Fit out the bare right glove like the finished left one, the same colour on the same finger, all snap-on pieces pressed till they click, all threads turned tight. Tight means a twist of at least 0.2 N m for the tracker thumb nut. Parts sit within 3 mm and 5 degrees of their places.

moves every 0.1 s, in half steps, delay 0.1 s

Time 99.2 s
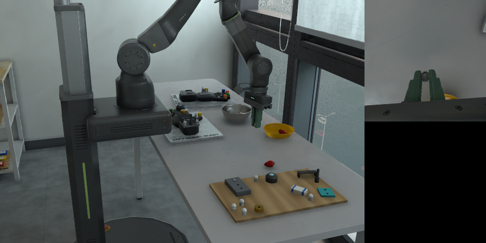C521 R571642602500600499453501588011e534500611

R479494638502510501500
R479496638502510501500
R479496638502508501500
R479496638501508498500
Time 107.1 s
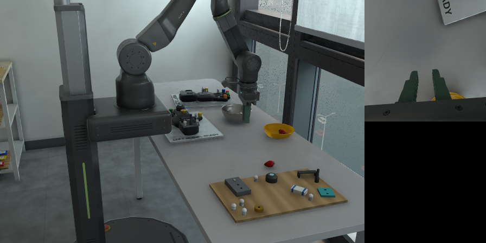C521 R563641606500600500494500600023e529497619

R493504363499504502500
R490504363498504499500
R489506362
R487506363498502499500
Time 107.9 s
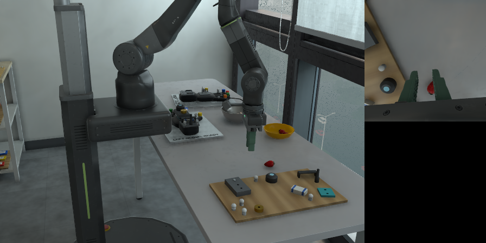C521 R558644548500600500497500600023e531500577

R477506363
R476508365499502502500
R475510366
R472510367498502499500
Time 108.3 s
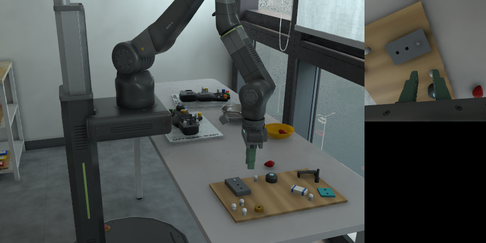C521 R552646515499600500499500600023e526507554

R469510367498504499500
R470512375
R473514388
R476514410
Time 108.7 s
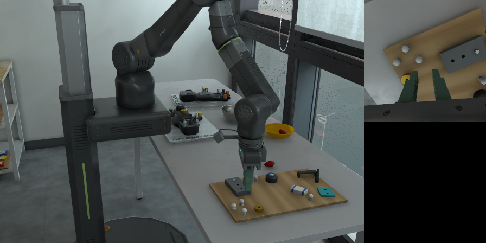C521 R547649491500600500501500600023e521514541

R482514438
R490512467498502499500
R495508486
hold
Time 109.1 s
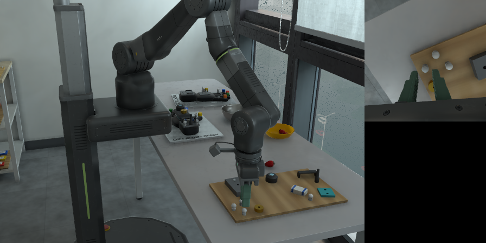C521 R544652479500600500502500600023e519520532

R502500501
R500500503
hold
hold
hold
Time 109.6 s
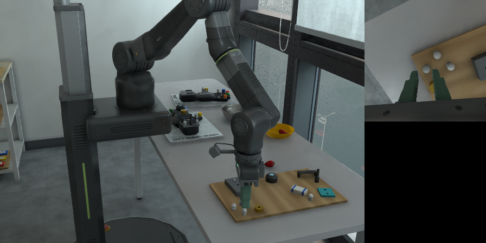C521 R544652479500600500502500600023e519521532

hold
hold
R499500504
hold
R499498504
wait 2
R499514502
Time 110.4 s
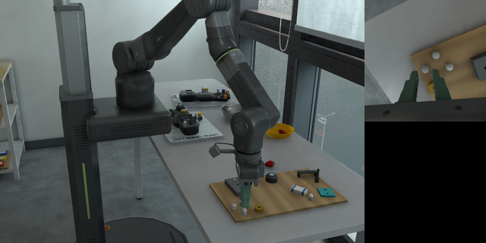C521 R544652480500600500502500600023e519521532

R499530502
R499534502
R499526502
R499514502
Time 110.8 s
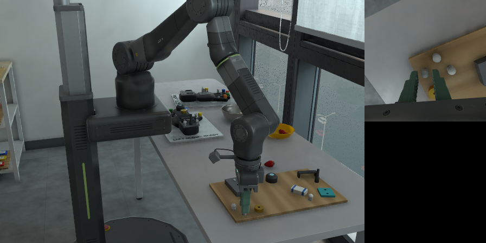C521 R544657480500600500502500600023e520524531

R499508502
hold
hold
hold
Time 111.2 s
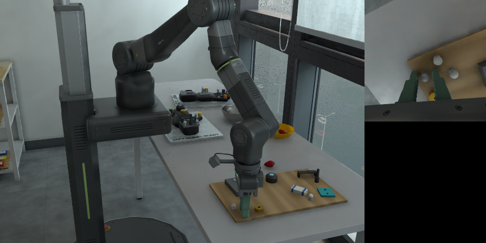C521 R544660480500600500502500600023e521526530

R499498502500500500476
hold
hold
hold
hold
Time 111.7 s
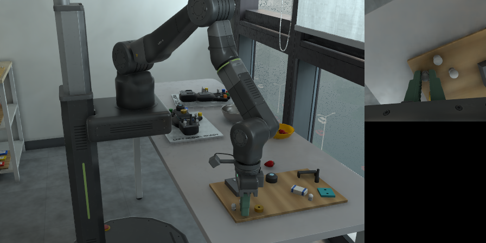C521 R544660480500600500502500600012e521526530

hold
R499484502
R499458502
R503444528
R516452574
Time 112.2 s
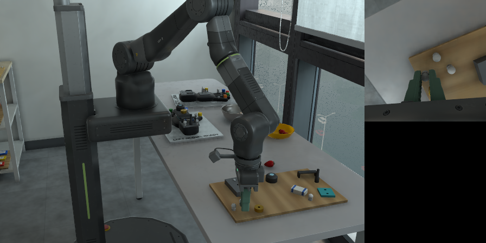C521 R544654480500600500502500600012e520523531

R525466611
R527476628500502503500
R526482632
R526486632500502500500
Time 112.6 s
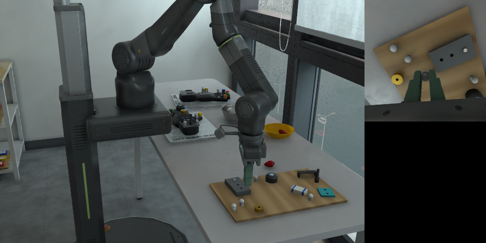C521 R549648504499600499503501600012e523512544

R523488632501502498500
R522490634
R521490633501502498500
R518492633
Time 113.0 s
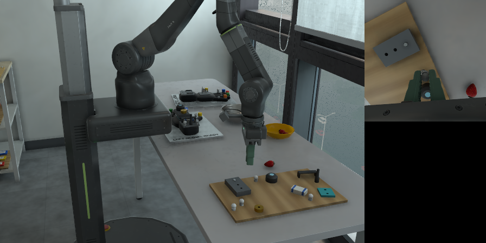C521 R555646532500600499504501600012e528504562

R517492635502502501500
R517492635502504501500
R515492634
R512494634501502498500
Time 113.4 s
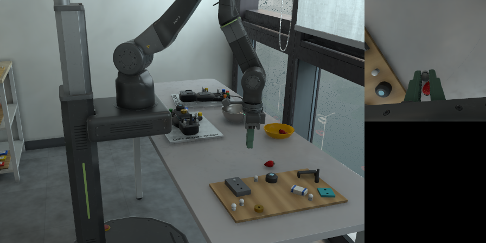C521 R559644560499600499506501600012e532500581

R511494635501502498500
R511494635
R509494634502504501500
R507496635
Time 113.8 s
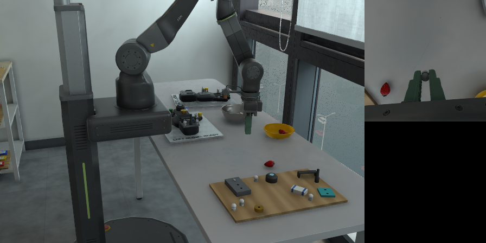C521 R561643589500600499508501600012e532498602

R505496636501504498500
R504496635
R504496635503502500500
R501496635502502501500
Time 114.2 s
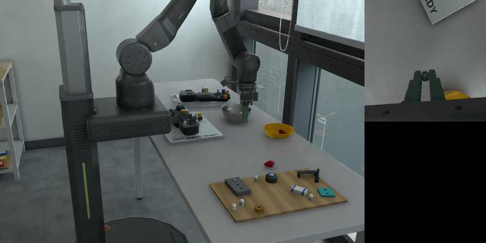C521 R563642621500600499510501599012e528498627

R500498637502504501500
R498498636
R497498634501502498500
R497498634501502498500
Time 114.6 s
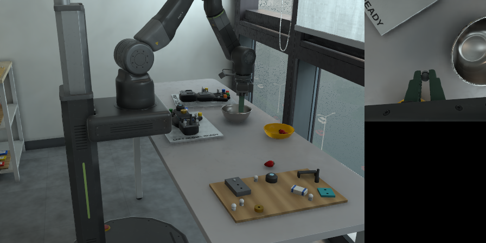C521 R562642646500600499512501599012e524499640

R494498635502504501500
R492498633
R491498632503502500500
R488500633501502498500
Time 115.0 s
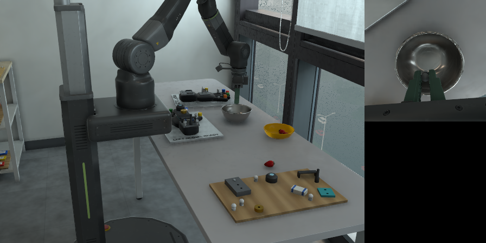C521 R561642675499600499514501599012e518503655

R488500633
R485500633502502501500
R485500630502504501500
R482500630
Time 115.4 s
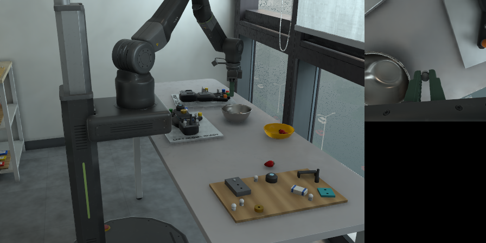C521 R559642704499600499516501599012e512510669

R482502630501502498500
R479504631
R478506622503502500500
R479506611
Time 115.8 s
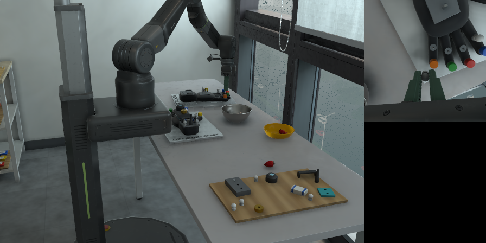C521 R555643732500600499518501598012e506521682

R484508586
R488510561500502500500
R493510535
R497506513
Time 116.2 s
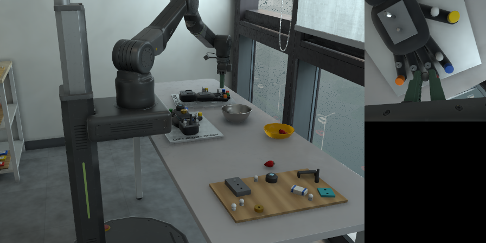C521 R552646750500600499519501598012e503535691

R498504499
hold
hold
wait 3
R499498494
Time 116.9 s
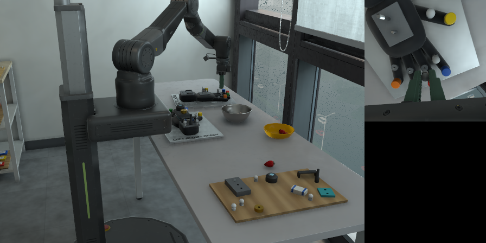C521 R551647750500600500519501598012e503535691

hold
R499496494
hold
hold
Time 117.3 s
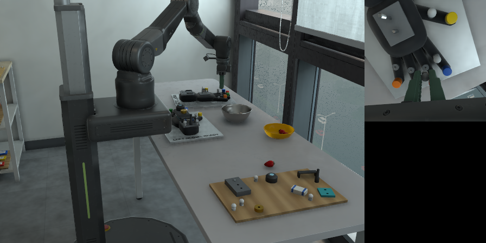C521 R552646750500600500519500598012e503535691

R498516499
R498532499
R500530497
R500518497
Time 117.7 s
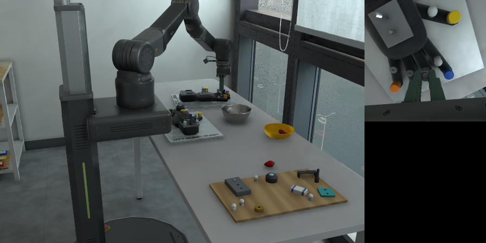C521 R551651750500600499519501598012e503537692

R500516497
R498522499
R500524497
R500530497
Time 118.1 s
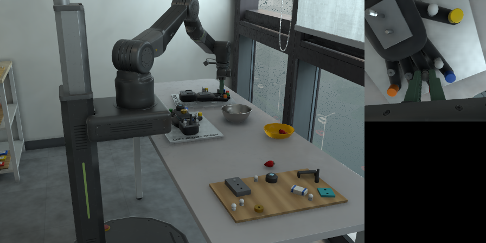C521 R552653750500600500519500598012e504540693

R500532497500500500500
R498526496
R498512496
R498498496
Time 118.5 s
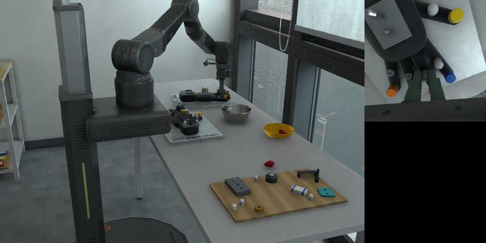C521 R552653750500600500519500598012e504540693

R498494496
hold
hold
R500494497500500500512
hold
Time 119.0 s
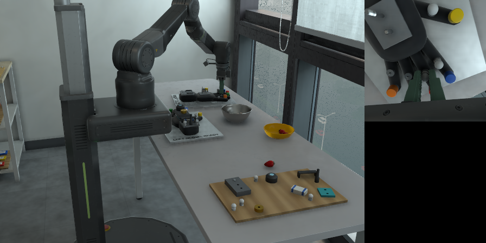C521 R552653750500600500519500598012e503539692

hold
hold
hold
hold
R498486496
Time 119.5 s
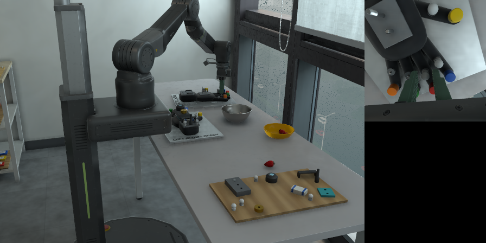C521 R552653750500600500519500598024e503539692

R499460492500498500500
R506444464500496500500
R514452420500496500500
R520468384500494500500
